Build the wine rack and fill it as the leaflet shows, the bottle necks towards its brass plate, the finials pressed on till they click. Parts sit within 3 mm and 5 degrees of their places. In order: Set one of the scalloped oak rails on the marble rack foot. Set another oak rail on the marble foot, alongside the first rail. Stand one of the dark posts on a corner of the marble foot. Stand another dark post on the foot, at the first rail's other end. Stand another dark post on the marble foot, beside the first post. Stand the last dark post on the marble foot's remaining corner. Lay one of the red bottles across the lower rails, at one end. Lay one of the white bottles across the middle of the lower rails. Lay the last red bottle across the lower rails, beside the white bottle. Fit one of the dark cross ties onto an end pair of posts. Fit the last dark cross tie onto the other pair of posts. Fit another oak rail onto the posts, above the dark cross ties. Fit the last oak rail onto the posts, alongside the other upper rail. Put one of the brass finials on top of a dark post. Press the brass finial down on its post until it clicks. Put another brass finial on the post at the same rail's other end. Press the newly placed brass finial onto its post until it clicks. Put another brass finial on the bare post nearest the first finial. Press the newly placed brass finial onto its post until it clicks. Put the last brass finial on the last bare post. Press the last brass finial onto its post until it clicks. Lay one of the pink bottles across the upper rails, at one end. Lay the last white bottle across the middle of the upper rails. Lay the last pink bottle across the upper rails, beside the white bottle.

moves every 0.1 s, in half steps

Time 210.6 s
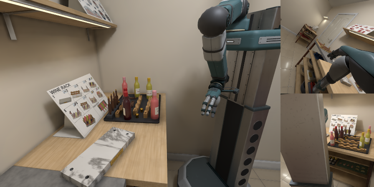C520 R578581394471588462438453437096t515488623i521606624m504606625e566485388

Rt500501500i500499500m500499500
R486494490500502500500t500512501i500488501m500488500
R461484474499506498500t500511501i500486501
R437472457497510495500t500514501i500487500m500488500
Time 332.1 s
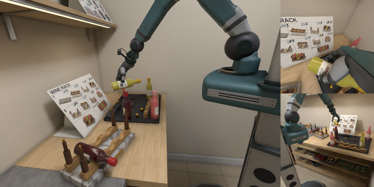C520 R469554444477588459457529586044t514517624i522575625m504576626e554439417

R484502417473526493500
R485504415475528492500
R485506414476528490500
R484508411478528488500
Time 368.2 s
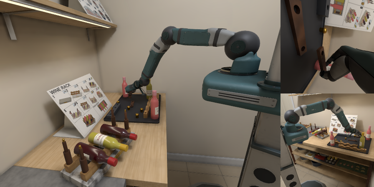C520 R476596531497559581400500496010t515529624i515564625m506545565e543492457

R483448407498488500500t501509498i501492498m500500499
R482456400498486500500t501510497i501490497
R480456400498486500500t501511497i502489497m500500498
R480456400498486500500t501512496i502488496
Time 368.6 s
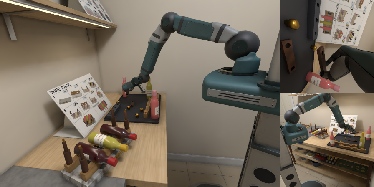C520 R472586510489560580401500487010t516529624i515563625m506545563e540477448

R481456398498484500500
R479456397500484500500t501512497
R479456397498484500500
R479458397498484500500
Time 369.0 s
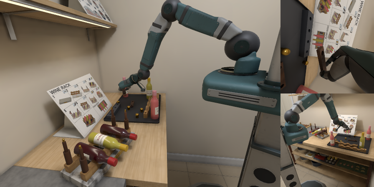C520 R467576489480560577403500475010t515529624i515563625m506545563e540465437

R481458398498482500500
R479460397498482500500
R479462396498482500500
R480464394498482500500
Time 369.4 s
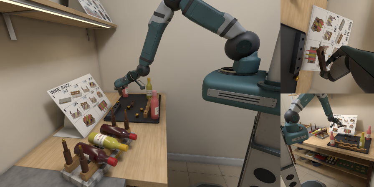C520 R463568468471561574407500463010t515529624i515563625m506545563e540456426

R478466393498480500500
R478470393498480500500
R478472393500480500500
R478474391500480500500
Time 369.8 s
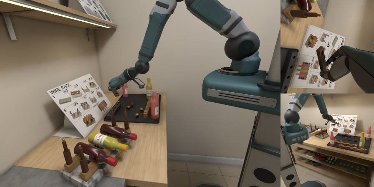C520 R458562446460561569413500450010t515529624i515563625m506545563e542449416

R478474391498480500500
R478478391499480498500
R479482389499478498500
R479484389498478500500t501512497i501490498
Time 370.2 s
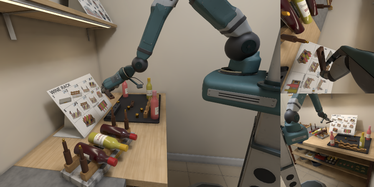C520 R453557423451562562422501438010t515529624i515563625m506545563e543445406

R479486389498480500500t502513496i502489497
R479488389498480500500t501511497i501490497
R479490387498480500500t501511497i502488497
R479494387500480500500t501512497
